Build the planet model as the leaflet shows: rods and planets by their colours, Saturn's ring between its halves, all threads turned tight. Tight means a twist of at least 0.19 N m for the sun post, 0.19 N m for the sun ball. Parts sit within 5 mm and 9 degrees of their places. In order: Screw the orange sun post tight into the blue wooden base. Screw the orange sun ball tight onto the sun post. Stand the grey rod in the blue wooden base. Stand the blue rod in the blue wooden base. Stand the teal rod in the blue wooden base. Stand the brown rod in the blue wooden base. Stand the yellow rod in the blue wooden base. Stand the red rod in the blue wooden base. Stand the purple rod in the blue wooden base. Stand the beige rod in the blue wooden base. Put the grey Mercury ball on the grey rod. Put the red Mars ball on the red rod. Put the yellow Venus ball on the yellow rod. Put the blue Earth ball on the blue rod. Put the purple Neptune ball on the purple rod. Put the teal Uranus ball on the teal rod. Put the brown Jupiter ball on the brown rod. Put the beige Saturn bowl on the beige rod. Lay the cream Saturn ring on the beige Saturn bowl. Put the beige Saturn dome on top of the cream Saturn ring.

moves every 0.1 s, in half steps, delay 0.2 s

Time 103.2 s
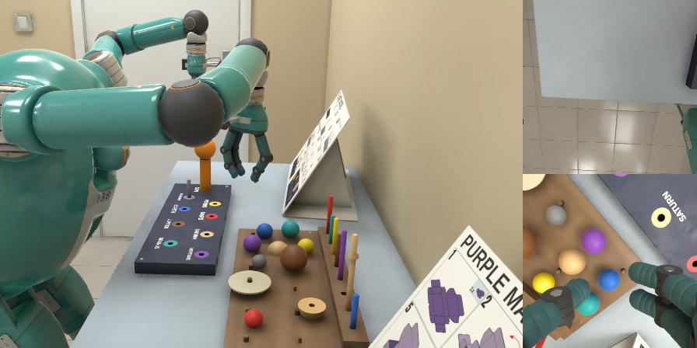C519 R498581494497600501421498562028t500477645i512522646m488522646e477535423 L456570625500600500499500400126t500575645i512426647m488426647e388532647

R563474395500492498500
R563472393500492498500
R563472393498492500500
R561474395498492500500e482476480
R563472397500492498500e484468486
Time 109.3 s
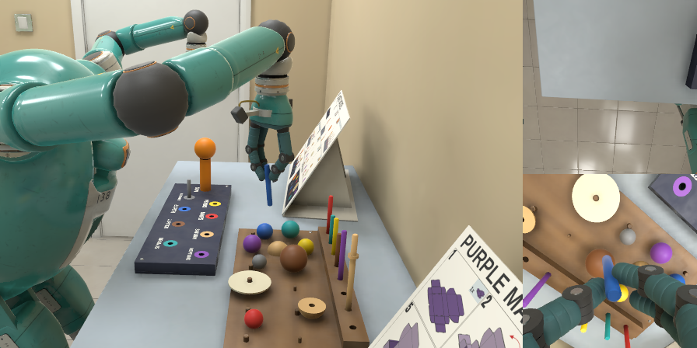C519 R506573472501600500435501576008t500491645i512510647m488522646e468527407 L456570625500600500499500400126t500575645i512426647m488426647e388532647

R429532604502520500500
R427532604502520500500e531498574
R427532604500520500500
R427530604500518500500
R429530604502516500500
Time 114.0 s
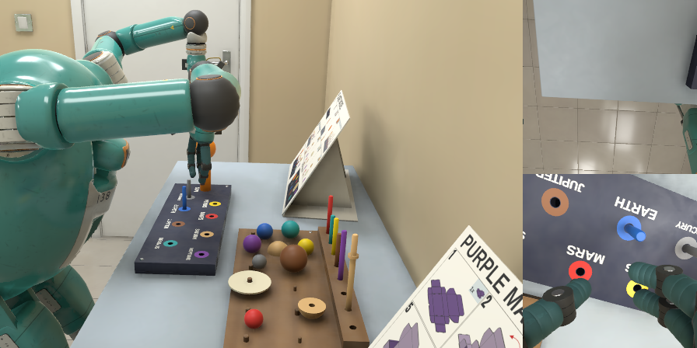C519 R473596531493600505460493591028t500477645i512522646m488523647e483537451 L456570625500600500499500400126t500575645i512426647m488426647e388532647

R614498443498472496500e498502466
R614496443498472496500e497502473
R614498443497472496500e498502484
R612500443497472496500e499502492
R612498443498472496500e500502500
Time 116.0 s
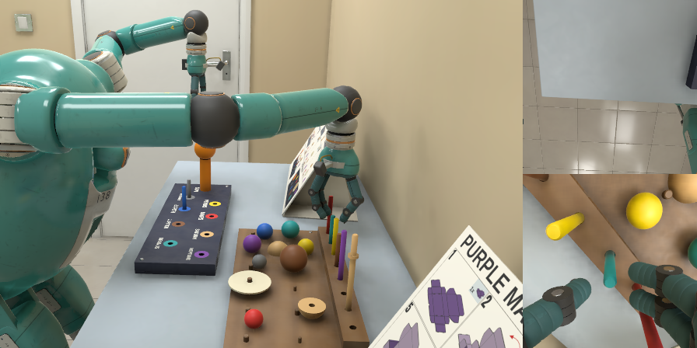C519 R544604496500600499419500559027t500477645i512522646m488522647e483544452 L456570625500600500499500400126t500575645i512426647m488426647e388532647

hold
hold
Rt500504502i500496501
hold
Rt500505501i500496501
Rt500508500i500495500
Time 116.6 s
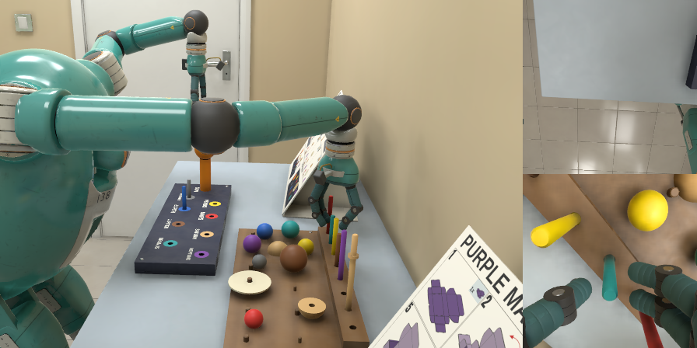C519 R544608496500600500419500559025t500479646i512521647m488522647e483546452 L456570625500600500499500400126t500575645i512426647m488426647e388532647

Rt500509499i500494500
Rt500508499i500494499
Rt500505499i500494499
Ri500493498
Ri500493498
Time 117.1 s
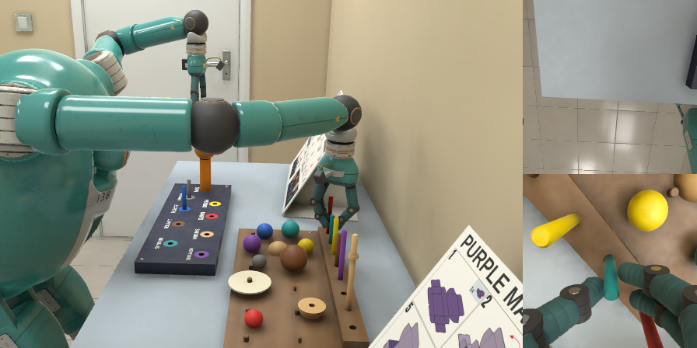C519 R544608496500600500419500559011t500489646i512513647m488522647e483546452 L456570625500600500499500400126t500575645i512426647m488426647e388532647

Rt500502499
Rt500504498i500493498
Rt500505497
R500498500t500506497
R500488500t500507497i500493498
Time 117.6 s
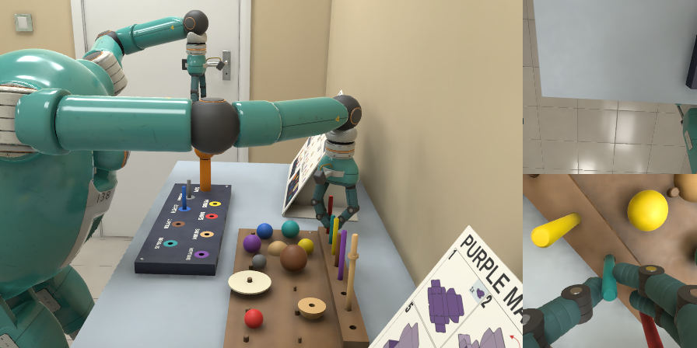C519 R544608496500600500419500559009t500490646i512510647m488522647e483546452 L456570625500600500499500400126t500575645i512426647m488426647e388532647

R500474500i500492497
R498456500
R494446499
R470448498500504500500e497466459
R438464497500508500500
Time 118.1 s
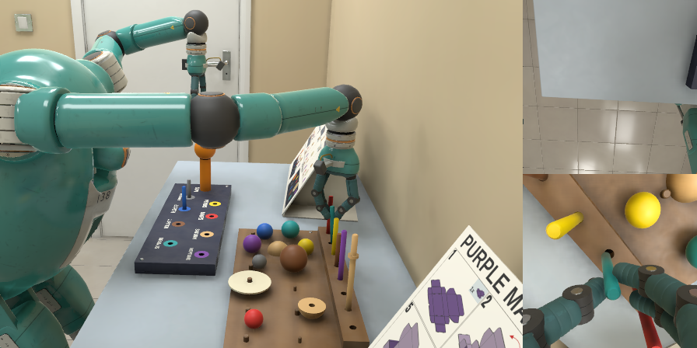C519 R544601496500600500419500559008t500491645i512510647m488522647e483544452 L456570625500600500499500400126t500575645i512426647m488426647e388532647

R412478493498514500500
R398488492500518500500
R388496494500522500500e483488425
R384498494500526500500e482486435
R380498494500528502500e481488443
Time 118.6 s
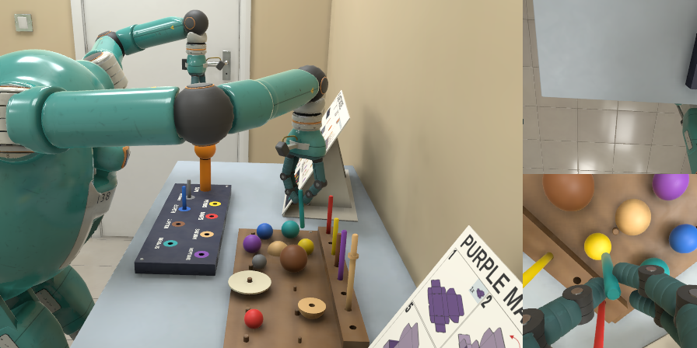C519 R523594495501600500426501567008t500491645i512510647m488522647e481538435 L456570625500600500499500400126t500575645i512426647m488426647e388532647

R380500494500528502500e483492456
R382500496500530502500e484490464
R382502496500530502500e486488468
R380500495502528502500
R380502495500526502500
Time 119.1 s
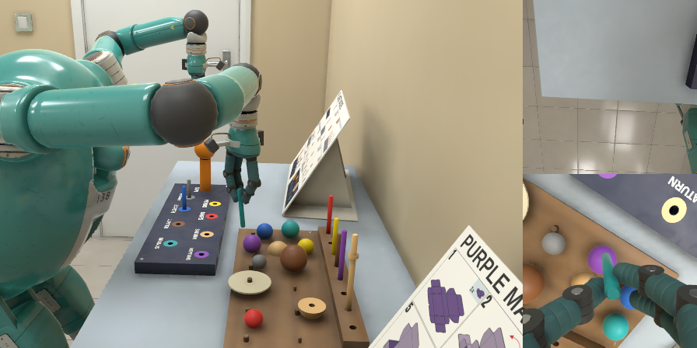C519 R492593493501600500446501584008t500491645i512510647m488522647e476534421 L456570625500600500499500400126t500575645i512426647m488426647e388532647

R388510496500522502500
R396518495500518500500
R422528497502514502500
R454536498502510502500
R480528502
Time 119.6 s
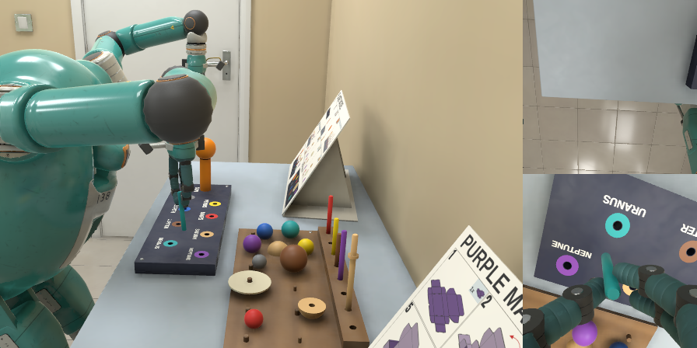C519 R460596491501600500465501594008t500491645i512510647m488522647e475533418 L456570625500600500499500400126t500575645i512426647m488426647e388532647

R494512501
hold
hold
hold
R502504498503500504500
R502508498507500511500
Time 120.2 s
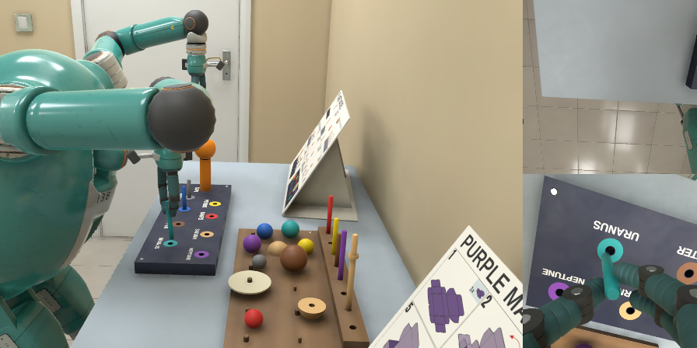C519 R457600491500600500467500594008t500491645i512510647m488522647e476536419 L456570625500600500499500400126t500575645i512426647m488426647e388532647

R502510498509500511500
R502512498507500507500
R502512500
R500510500
R500510500
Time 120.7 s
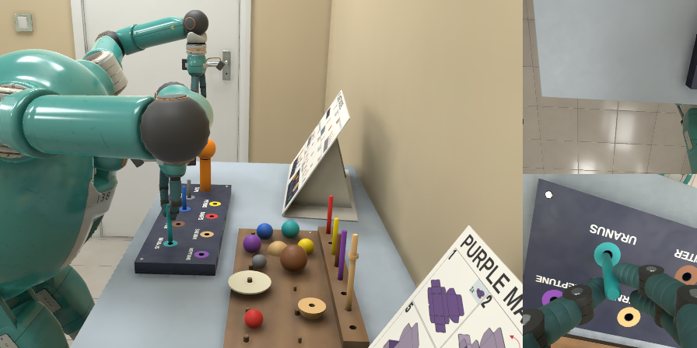C519 R458602491494600505467493594008t500491645i512510647m488522647e474539414 L456570625500600500499500400126t500575645i512426647m488426647e388532647

R500512500
R500512500
R500510500
R500510500
R500512500
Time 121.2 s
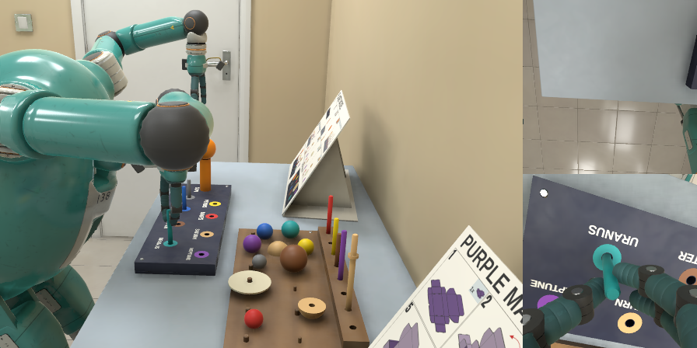C519 R458605491493600506467492594008t500491645i512510647m488522647e474541414 L456570625500600500499500400126t500575645i512426647m488426647e388532647

R500512500e500500500
R500510500
R500506500
hold
R500500500
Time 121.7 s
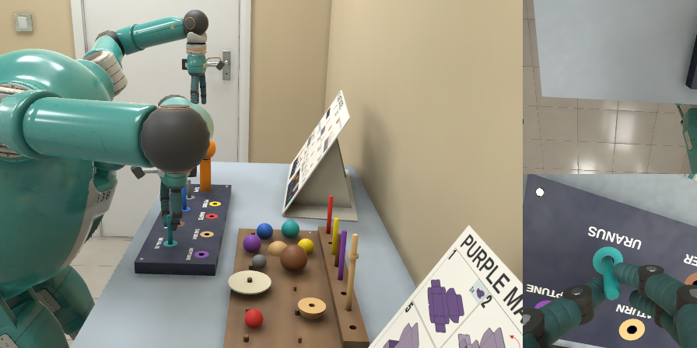C519 R458608491493600506467492594008t500491645i512510647m488522647e474542414 L456570625500600500499500400126t500575645i512426647m488426647e388532647

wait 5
Rt500500501i500496499
Rt500500501i500498499
Rt500500499i500501500
R500498500t500499499i500502500m500502500
R500488500t500498499i500503500m500504500
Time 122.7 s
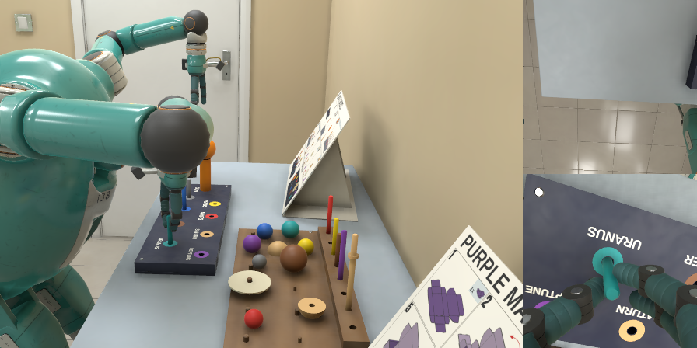C519 R458608491493600506467492594009t500490646i512511647m488522647e474542414 L456570625500600500499500400126t500575645i512426647m488426647e388532647

R500474500t500496500i500504500m500505500
R500456500t500489500i500510500m500508500
R504446498t500489500m500504500
R531452492500496500500m500501500
R560464485500490500500m500496500
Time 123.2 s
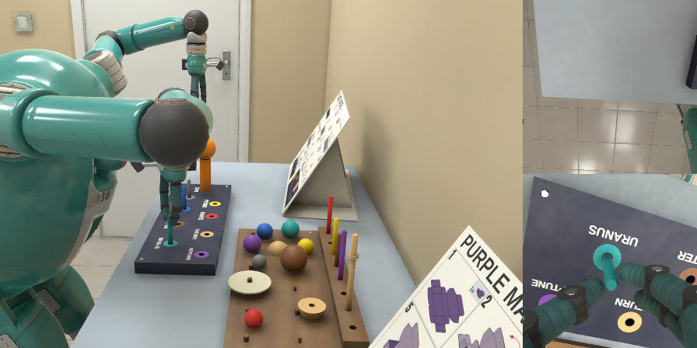C519 R458601491494600506467492594022t500483645i512518647m488528647e473537414 L456570625500600500499500400126t500575645i512426647m488426647e388532647

R589478479500484500500m500494500
R606488475498480498500m500494500
R614494472498478496500i500500499e495500491
R616496472498474496500
R616496472498472496500
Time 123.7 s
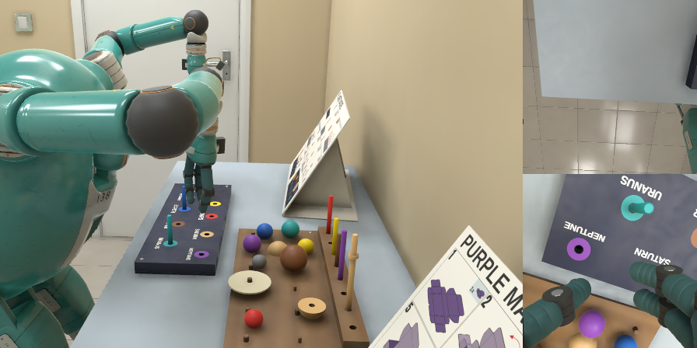C519 R475594487494600505457493590029t500477645i512522647m488524647e471535409 L456570625500600500499500400126t500575645i512426647m488426647e388532647

R614498474498472496500
R614498474499472494500
R614498474499472494500e516500530
R614498474497472496500e519498541
R614498474497474496500e522502549
